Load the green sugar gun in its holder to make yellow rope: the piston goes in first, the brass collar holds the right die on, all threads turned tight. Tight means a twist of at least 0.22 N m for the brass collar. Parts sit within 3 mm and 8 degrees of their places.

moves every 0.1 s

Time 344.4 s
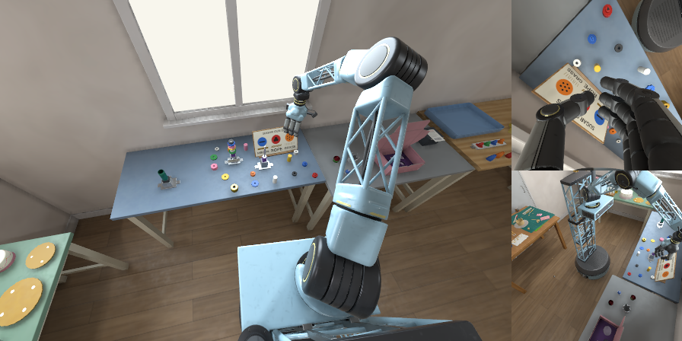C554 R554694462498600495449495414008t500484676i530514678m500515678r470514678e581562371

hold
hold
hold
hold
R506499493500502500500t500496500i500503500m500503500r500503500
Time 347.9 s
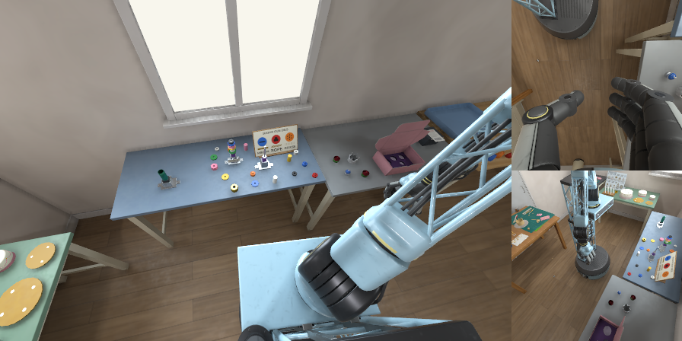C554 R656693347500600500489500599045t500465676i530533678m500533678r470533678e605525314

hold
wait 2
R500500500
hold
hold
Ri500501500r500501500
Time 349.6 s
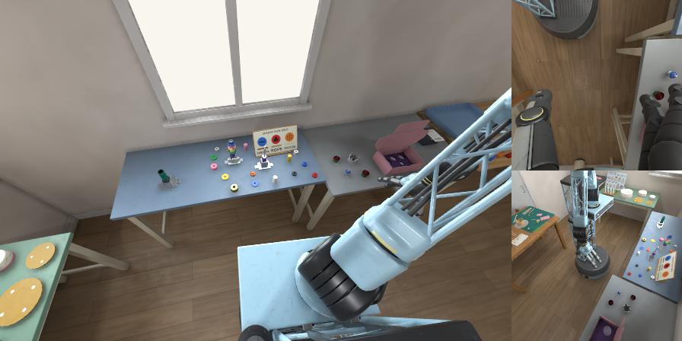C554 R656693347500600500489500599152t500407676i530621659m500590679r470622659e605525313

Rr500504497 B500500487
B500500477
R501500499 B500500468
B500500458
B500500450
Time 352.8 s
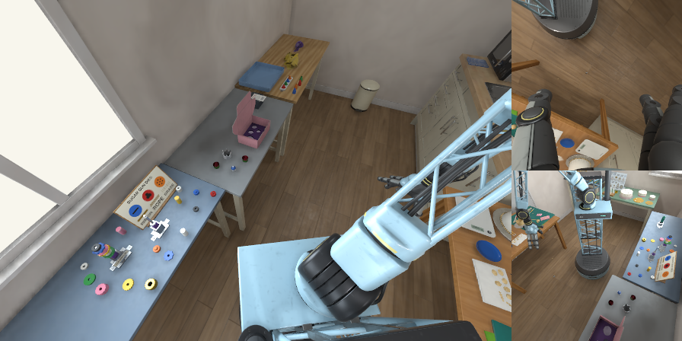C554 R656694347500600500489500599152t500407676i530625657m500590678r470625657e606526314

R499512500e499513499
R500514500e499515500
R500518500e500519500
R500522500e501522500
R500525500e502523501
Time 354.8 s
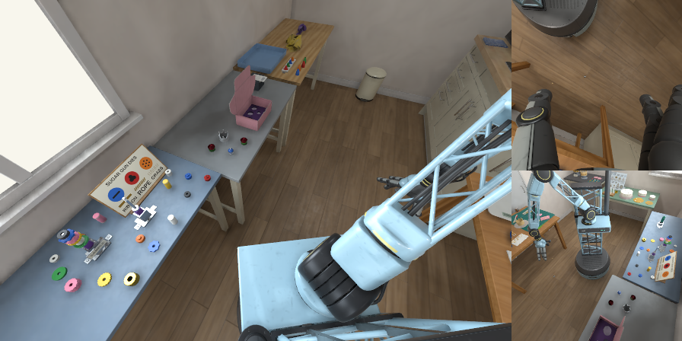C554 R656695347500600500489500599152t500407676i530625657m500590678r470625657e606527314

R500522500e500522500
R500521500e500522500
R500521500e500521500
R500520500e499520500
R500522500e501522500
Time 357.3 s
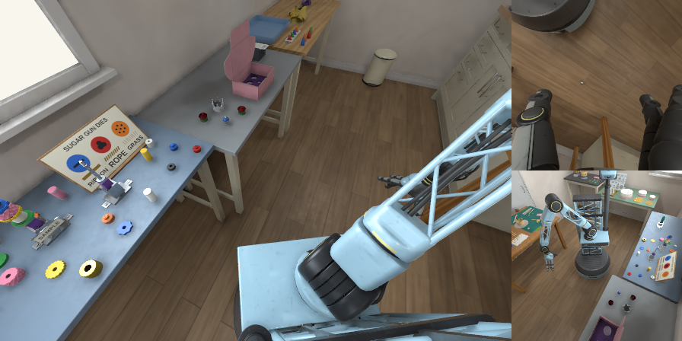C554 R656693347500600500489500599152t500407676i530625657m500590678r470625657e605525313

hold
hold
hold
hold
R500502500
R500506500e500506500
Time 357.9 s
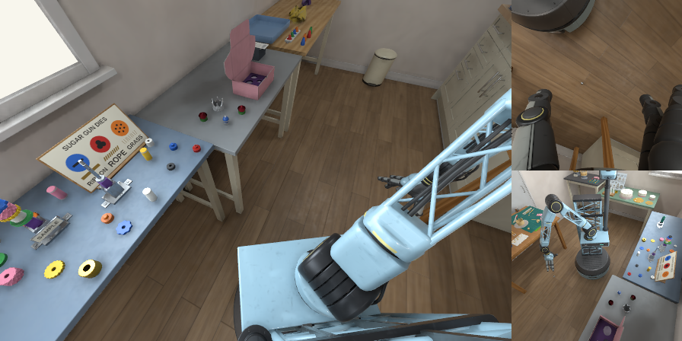C554 R656694347500600500489500599152t500407676i530625657m500590678r470625657e605525314

R500512500e500512500
R499519500e500519500
R500525500e502523501
R500527500e503525502
R500523500e501522501
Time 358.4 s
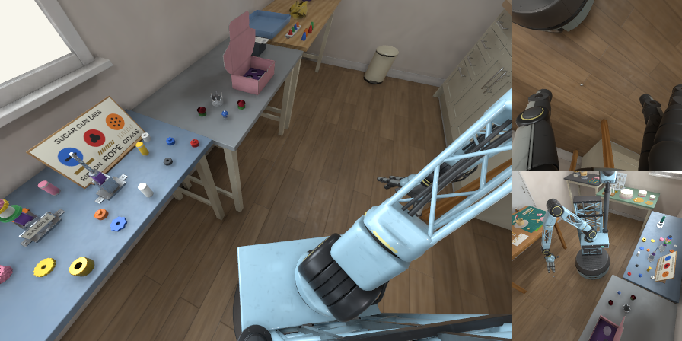C554 R656695347500600500489500599152t500407676i530625657m500590678r470625657e606526314

R500522500e501521501
R500520500e500520500
R500519500e499520499
R499520500e500521499
R500522500e500522500
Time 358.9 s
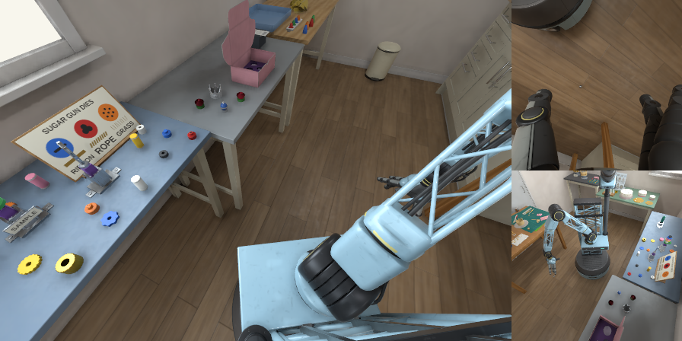C554 R656695347500600500489500599152t500407676i530625657m500590678r470625657e606527314

R500522500e500522500
R500519500e498520499
R500514500e496517497
R500507500e497510498
hold
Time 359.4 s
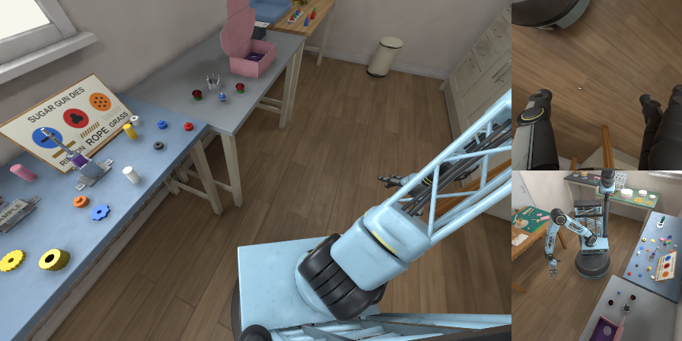C554 R656693347500600500489500599152t500407676i530625657m500590678r470625657e605525313

hold
hold
hold
hold
hold
Re504500494
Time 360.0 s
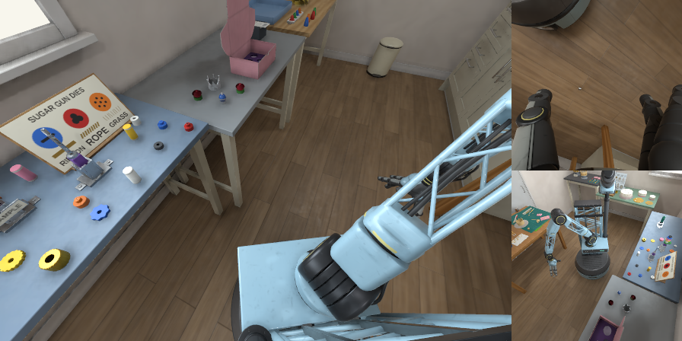C554 R656693347500600500489500599152t500407676i530625657m500590678r470625657e605525313

hold
Re507500491
R501503499t500504500m500497500
R504507497t500507500m500493500
R508513497t500510500m500490500
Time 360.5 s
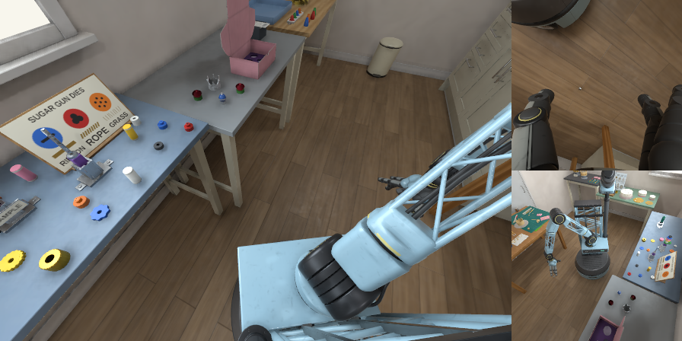C554 R657695346500600500489500599150t500412676i530625657m500585679r470625657e609526311

R513518495t500511499m500490499
R517524494500502500500t500510499m500490499
R519528492500505499500t500508499m500490499
R520531491500507498500t500507500m500490500
R521531491501510497500t500506500m500489500
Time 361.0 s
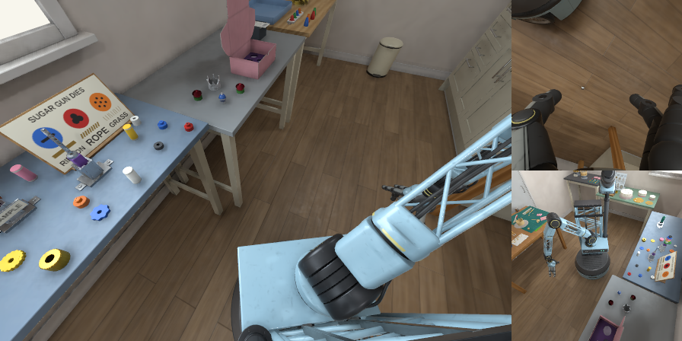C554 R666709342501600500497500600121t500425676i530625657m500570678r470625657e620535314

R522532491501513497500t500507500m500489500
R521531491501516497500t500507500m500488500
R521531491500517496500t500508500m500488500
R521531492500517496500t500508500m500488500
R521531492500517496500t500509500m500488500
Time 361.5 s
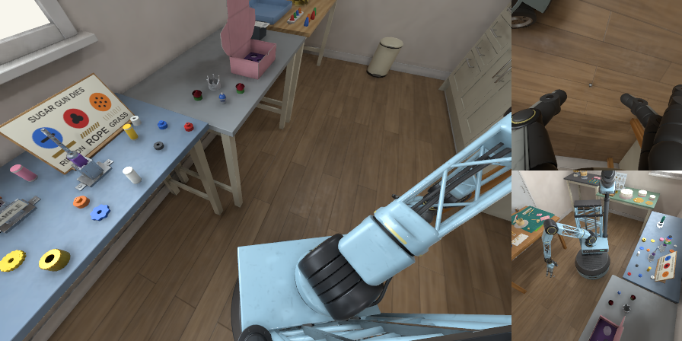C554 R678726338506600500526499596094t500435676i530625657m500552678r470625657e630549320

R521531491499517496500t500509500m500488500
R521531492499517496500t500509500m500495500
R521532492499517496500t500509500m500495500
R520531492499517496500t500509500m500497500
R520531492499517496500t500509500
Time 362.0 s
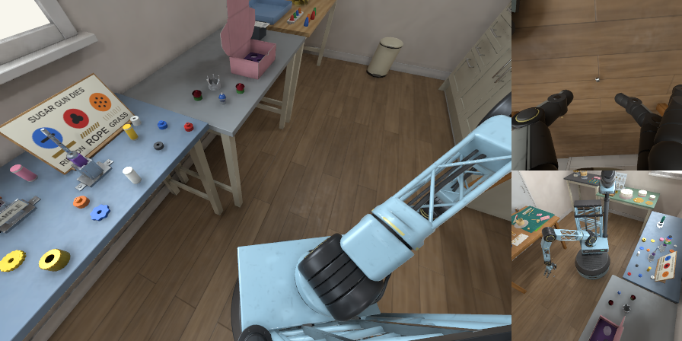C554 R689743333511599495555498583073t500447676i530625657m500543678r470625657e637565329

R521532492499517497500t500510500
R520532493498517497500t500502500m500495500r500499501
R519532493498517497500t500504499i500497503m500490498r500496503
R519532494498516496500t500502500i500499500m500501500r500499500
R519533493498517497500t500502500i500500499m500501500
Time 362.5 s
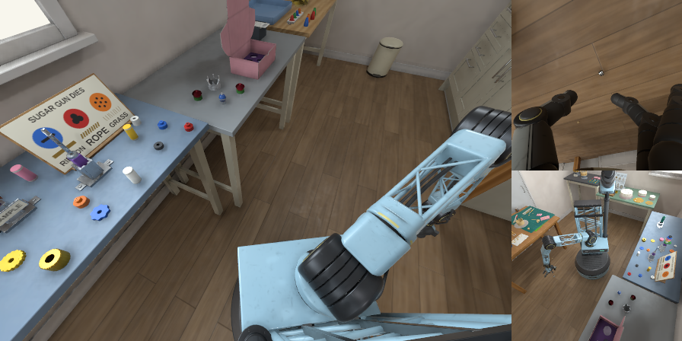C554 R699760329513598487578498562061t500453676i530623659m500537677r470622659e641584339

R518534494497517497500t500503500i500502498m500506501r500503498e504540515
R517534493497517497500e507541509
R516534495498516497500e507542507
R516535495498517498500m500501500e506542505
R515536495497517498500e506544503
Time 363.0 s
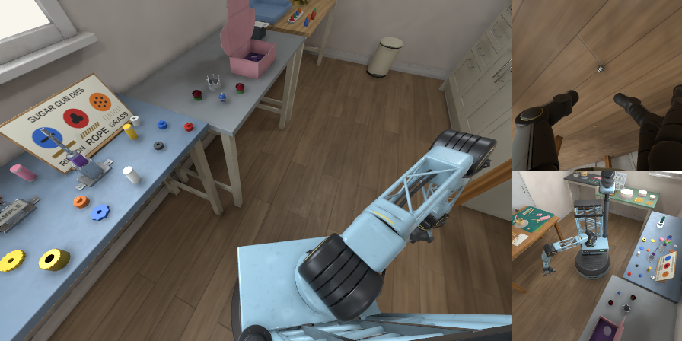C554 R708778325510597478594497534063t500455676i530625656m500541678r470625657e645607344

R514536495497517498500e506546501
R512536496497516498500e505546499
R511536496497516498500
R509535497497517498500
R508532499497517498500
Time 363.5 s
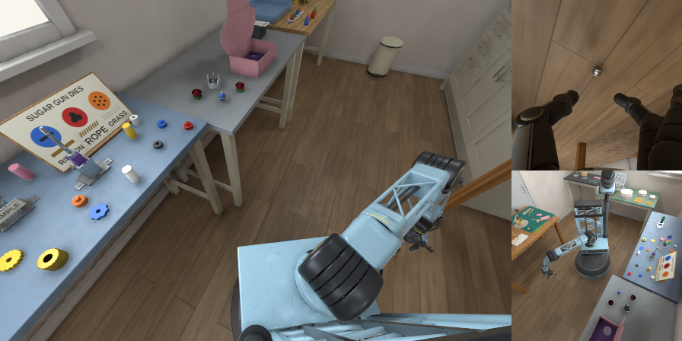C554 R714796323504595470600496503063t500456676i530625656m500542678r470625657e647631344

R505530499497516499500
R503525500498514499500
R502519500498512499500
R501514500499508500500
R501510500499505500500
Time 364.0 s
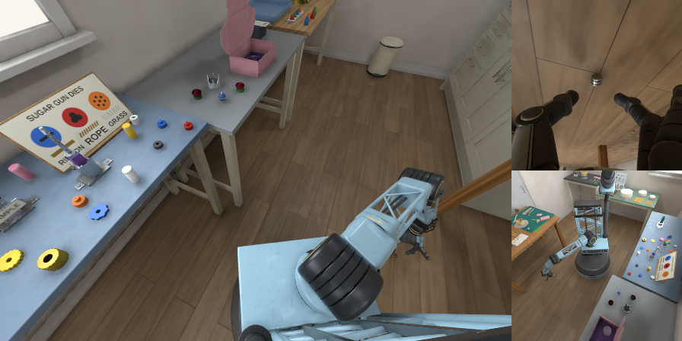C554 R715807323498594466598496482063t500456676i530625656m500542678r470625657e645650342

R501506500500503500500
hold
hold
R500499500
hold
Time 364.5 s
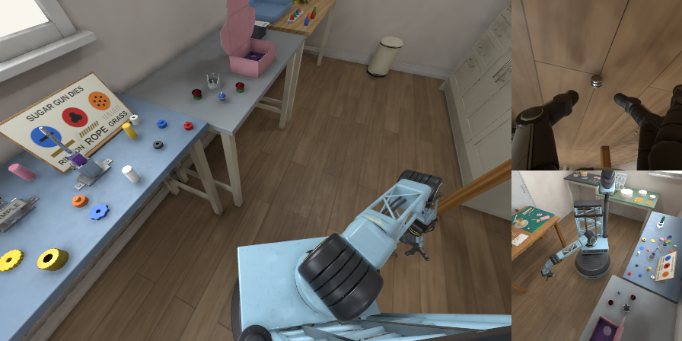C554 R715808323497594466598496480063t500456676i530625656m500542678r470625657e645652341

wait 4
R501499499
hold
hold
hold
R500507500t500503500m500497500
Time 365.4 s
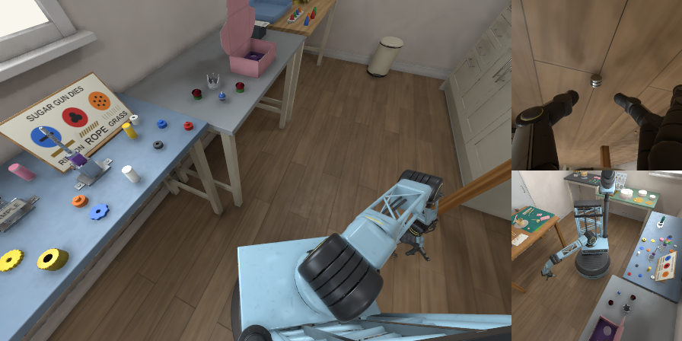C554 R715808323497594466598496480063t500456676i530625656m500542678r470625657e646652341

R501514500t500505500m500495500
R501520500
R501521500500501499500t500505500m500495500
R500520500t500505500m500495500
R500516500t500505500
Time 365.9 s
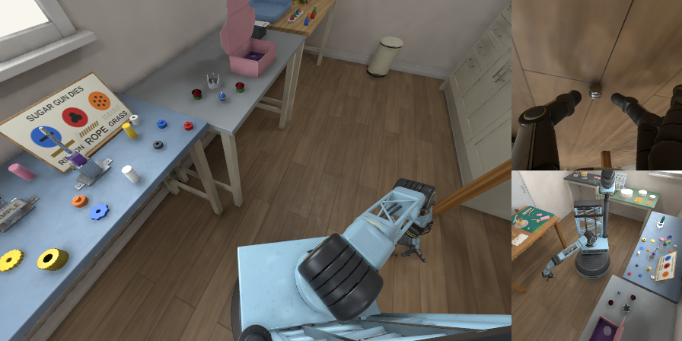C554 R716817323497594466598495479051t500461676i530625656m500536678r470625657e645662338

R500512500500500500500t500501500i500499501
R500508501t500505499i500496503m500492498r500498502
R499505500t500502500i500499500m500499500r500499500
Rt500504499i500499501m500494499r500499501
Rt500501500i500503498m500503501r500501499
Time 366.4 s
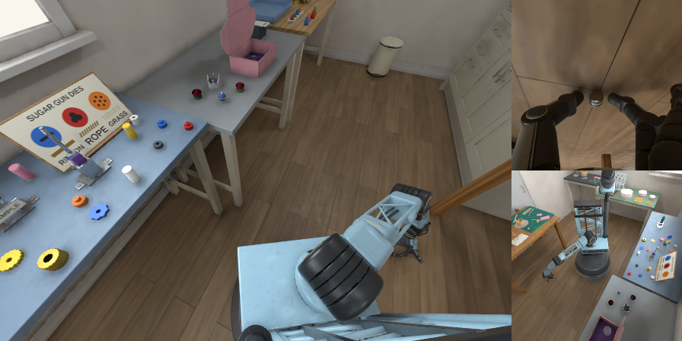C554 R716821323497594466598496479042t500464675i530623658m500530677r470622660e644667336

Rr500504496
Rt500501501r500503497
R501501499
Rr500503497
hold
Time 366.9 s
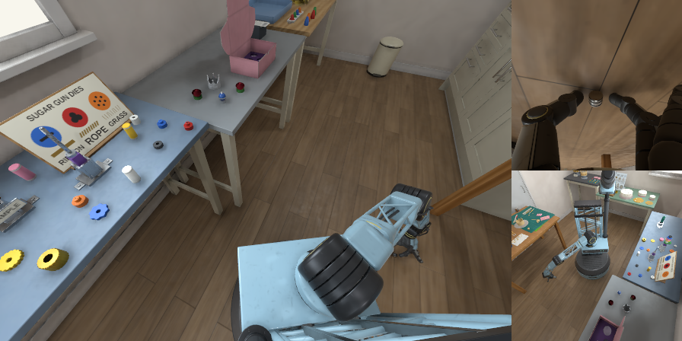C554 R716821323496594466598496479045t500464676i530625657m500532678r470622659e645667336

R500501499t500503500m500498500r500502498
Rt500506500m500495500
Rt500509500m500491500
Rt500512500m500489500r500503497
Rt500503499m500498499
Rt500507498i500498502m500492498r500502498
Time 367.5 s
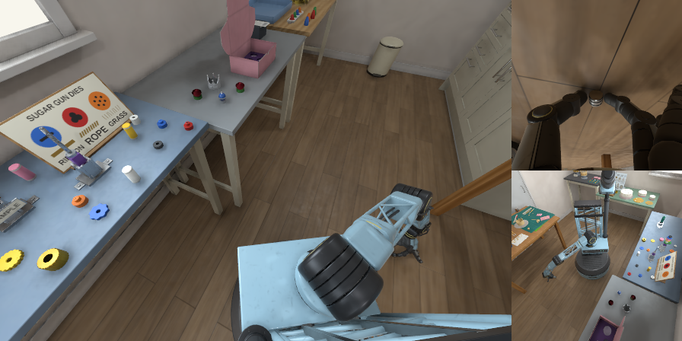C554 R716821323496594466598496479029t500471676i530625657m500523678r470621661e645667336

Rt500512496i500494505m500486495r500498501
Rt500515496i500491508m500482494r500494504
R500500501t500510497i500492507m500488496r500493506
Rt500510497i500492506m500487495r500495504
Ri500492506r500497502
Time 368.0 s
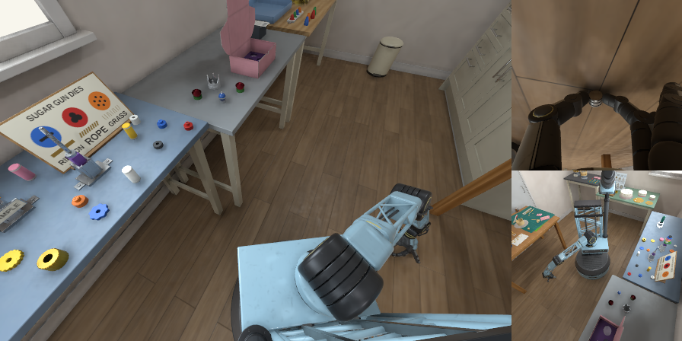C554 R716821323497594466598495479021t500475675i530613667m500519676r470611668e644667336

Ri500493505e503498497
R500500499e507495492
Rm500486495r500498501e510494488
Ri500501499r500497502e511495487
Re510495488
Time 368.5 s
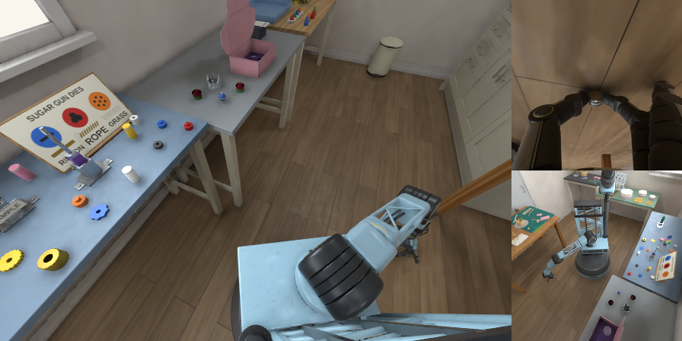C554 R716821323497594466598495479021t500475675i530605672m500519677r470607671e648665332

Rr500496502e509496488
Rt500510497r500498501e509497487
Re509497486
Rm500485495r500497501e509498486
R500501499e508498485
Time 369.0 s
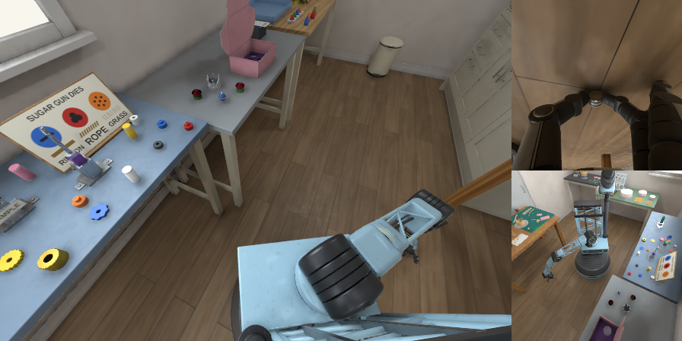C554 R716821323497594466598495479020t500475675i530603673m500519677r470602673e652663325

Re508499485
Rr500496502e508500485
Rr500495502e508501484
R499501499e507500484
Re507502483
